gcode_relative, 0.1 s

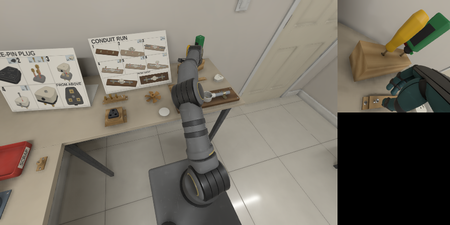R 644 -203 69, 1 -1 -100, 76 -65 1, 15, tips 13 25 105, 20 53 106, 6 53 106. Base. Head -16 53. Camera 12 139 577, 58 -16 -80, -27 -96 0

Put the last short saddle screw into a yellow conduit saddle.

G91 G1 X0.0 Y0.0 Z0.0 A0.0 B0.0 C0.0 S15.2
